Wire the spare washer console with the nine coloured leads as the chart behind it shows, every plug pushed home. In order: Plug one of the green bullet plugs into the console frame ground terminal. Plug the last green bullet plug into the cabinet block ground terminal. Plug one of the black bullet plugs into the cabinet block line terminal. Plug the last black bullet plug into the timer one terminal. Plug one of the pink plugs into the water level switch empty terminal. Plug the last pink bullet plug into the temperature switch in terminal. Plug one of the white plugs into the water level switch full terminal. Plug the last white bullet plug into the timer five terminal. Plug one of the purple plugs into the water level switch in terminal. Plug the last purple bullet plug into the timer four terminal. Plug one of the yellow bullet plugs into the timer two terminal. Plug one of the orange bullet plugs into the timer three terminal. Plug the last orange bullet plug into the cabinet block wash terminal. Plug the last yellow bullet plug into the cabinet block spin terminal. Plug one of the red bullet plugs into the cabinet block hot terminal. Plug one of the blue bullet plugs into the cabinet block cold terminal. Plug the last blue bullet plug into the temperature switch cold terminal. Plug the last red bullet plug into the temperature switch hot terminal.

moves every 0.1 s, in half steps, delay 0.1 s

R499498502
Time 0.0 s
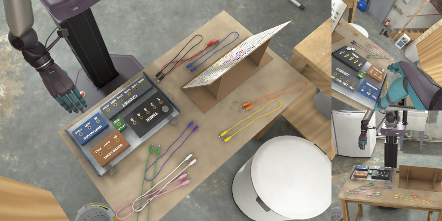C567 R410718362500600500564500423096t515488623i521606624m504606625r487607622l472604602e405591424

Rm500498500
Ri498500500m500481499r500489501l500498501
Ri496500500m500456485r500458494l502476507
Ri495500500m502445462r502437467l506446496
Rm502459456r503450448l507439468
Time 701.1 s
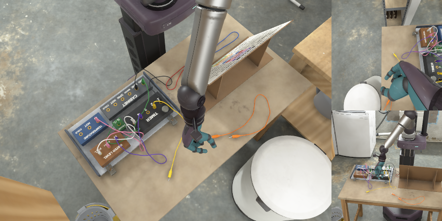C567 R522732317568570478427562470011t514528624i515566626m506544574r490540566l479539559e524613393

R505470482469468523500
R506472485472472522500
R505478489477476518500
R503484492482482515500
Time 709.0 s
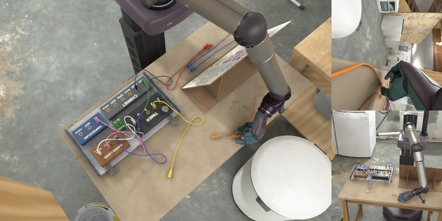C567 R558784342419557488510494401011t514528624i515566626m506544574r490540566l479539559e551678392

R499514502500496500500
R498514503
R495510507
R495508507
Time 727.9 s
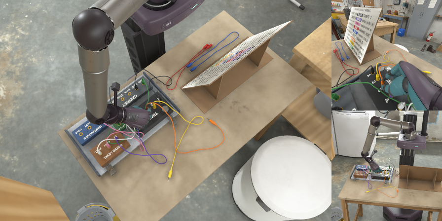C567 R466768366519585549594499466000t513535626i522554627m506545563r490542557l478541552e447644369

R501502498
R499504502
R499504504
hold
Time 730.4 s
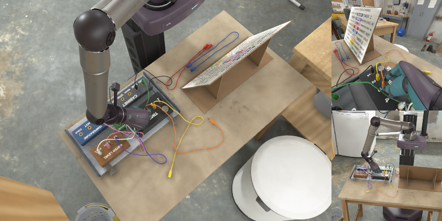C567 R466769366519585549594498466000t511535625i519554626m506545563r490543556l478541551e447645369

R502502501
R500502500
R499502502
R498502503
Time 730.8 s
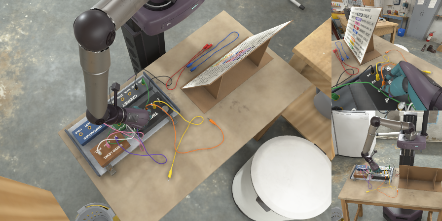C567 R466769365519585549594499466000t511535625i519554626m506545563r490543556l478541551e448645369

R499502504
hold
R500502503
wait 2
R502506504t507530488i502473487
R502510504t507533486i503470485
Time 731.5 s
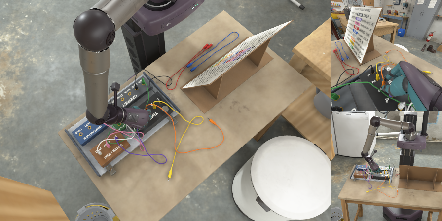C567 R466769365519585549594498466000t511535625i519554626m506545563r490543556l478541551e447645369

R502512504
R502516504i505470485
R502516504
R501516508501500498500
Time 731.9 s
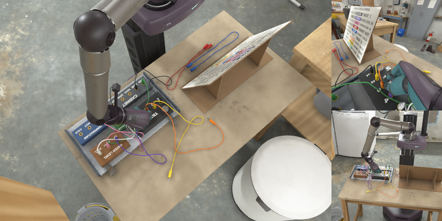C567 R467770365520585549594498466000t508548621i517549625m506545563r490543556l478541551e447645369

R496512509t510519491
R493512510
hold
hold
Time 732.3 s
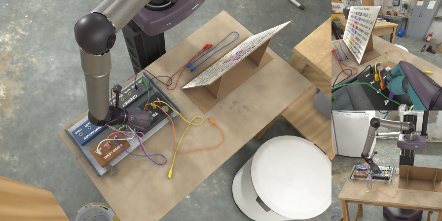C567 R468771365520585549594497466000t508550621i517547624m506545562r490543556l478541551e447647368

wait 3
R495502507
R499500504t510517492i505477488
R500500503t509509496i503486493m500500502r500499501l500500501
Rt508493501i500503499m500499506r500499504l500499503
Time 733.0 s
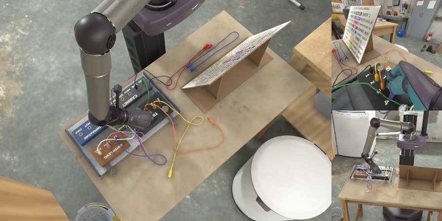C567 R468771365520585549594497466000t508550621i517547624m506545563r490543556l478541551e447647368

Rt507482503i498516501m500497508r500496507l500499505
Rt508481504i498516502m500499508r500498508l501499504
Rt509480504i498514502m500500503r500499505
Rt509481504m500500502r500500502l500500502
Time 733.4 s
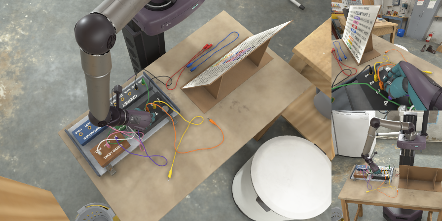C567 R468772364520585549594498466000t510541621i516561625m506543572r490540564l478540556e447647368

Rt509481504m500500502r500500501l500500502
Rt510480504r500500501
R495500511t511483503
Rt511484502l501500501
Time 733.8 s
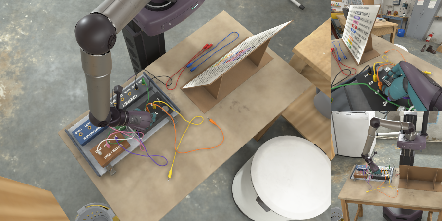C567 R468771364520585549594498466009t513529624i515564625m507543574r490540566l478540558e448647368

Rt503498500
Rt495508499l500499501
Rt494511499l500499501
Rt495508499
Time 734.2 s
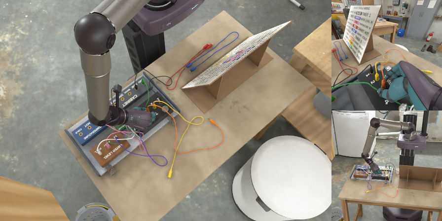C567 R468772365520585549594498466015t518524625i515564625m507543574r490540566l478539559e447647368

hold
Rt499502500
Rt499502500
R500492503503500500500
R497482505508500499500t500503500
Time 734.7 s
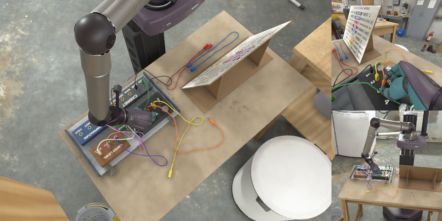C567 R468772365520585549594498466010t515529625i515564625m507543574r490540566l478539560e447647368

R495472507513500499500t500503500
R495466507516500499500
R497470505516500499500t500500499
Rt500499500
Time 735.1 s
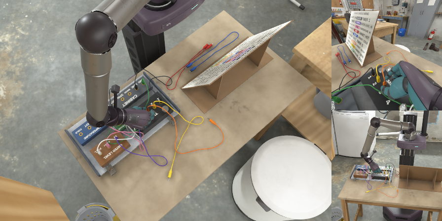C567 R467767366521581555594500466007t515531625i515564625m507543574r490540566l478539560e448646368

hold
R500496503
Rt500505500i500495500
Rt500506500
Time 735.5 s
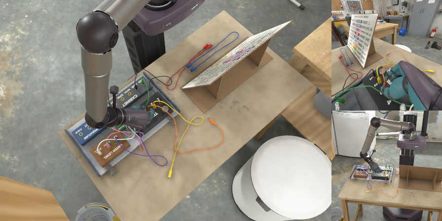C567 R467765366521579558594500466008t515530625i515564625m507543574r490540566l478539560e449645368

Rt500506500i500495500
Rt500505500i501495500
Rt500505500i501495500
Rt500502500i501495500
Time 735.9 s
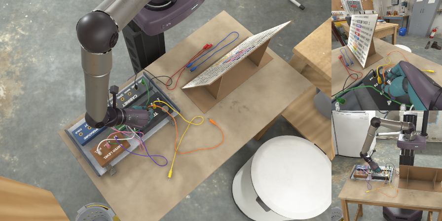C567 R467765366521579558594500466000t515537625i516557626m507543574r490540566l478539560e449645368

Rt500503499i500497499
R500500503t501508497i501493497m500500498r500500498l500500498
Rt501510496i501492496m500500497r500500497l501500497
Rt500510497i501491497m500500497
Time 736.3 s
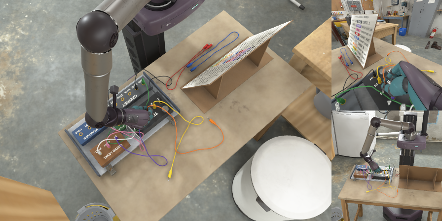C567 R467765366521579558594500466000t516538625i516555625m507544573r490540565l478539558e449645368

R499502502m500500497r500500497l501501497
R499504502m500500497r500500497
R499508502t501510497i502491497m500500497l500500498
R498512503t501511496i502489496m500500497r500500497l500500498
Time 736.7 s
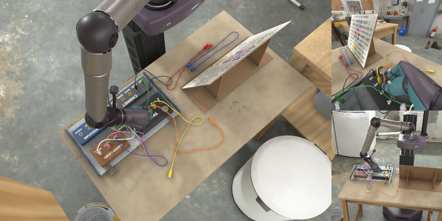C567 R467766366521579558594500466000t516539624i516555625m507544569r490540561l479540555e449645368

R499514504t500512496m500500497l500501498
Rm500500497r500501497l500501498
Rm500500497l500501498
R500508503m500501498r500501498
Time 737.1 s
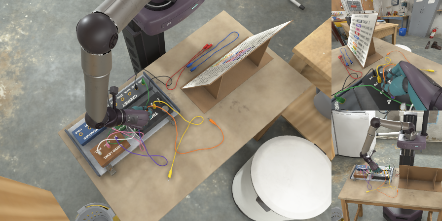C567 R467766366521579558594500466000t517539624i517555625m507544565r490540558l478541552e449646368

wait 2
R499510504m500501499r500501499l500501499
R498512506
hold
R498514506r499502499
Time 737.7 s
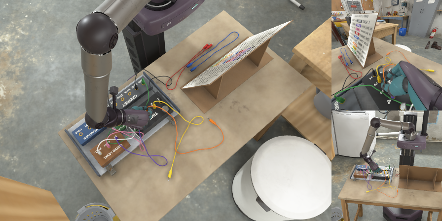C567 R467767366521579558594500466000t517539624i517555625m507545563r490542556l478542551e449647368

R498514506
R499510504
R499510504
hold
